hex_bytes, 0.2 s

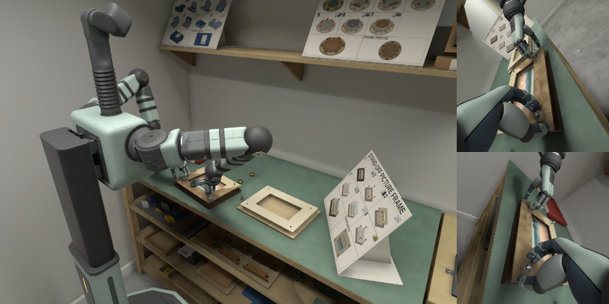R -88 704 1025, 0 100 0, -19 0 98, 31, tips 12 17 104, 20 61 105, 5 61 105, -8 34 56. L -237 703 1180, -1 100 1, -97 -1 24, 32, tips 13 -17 104, 20 -62 105, 5 -62 105, -8 -34 55. Base. Camera 1617, 0 43 90, 100 1 0

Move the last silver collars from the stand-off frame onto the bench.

8027F983980080080099A80080080080080080080080080080080080080780E82C8008008009A1800800800800800800800800800800800800800800800
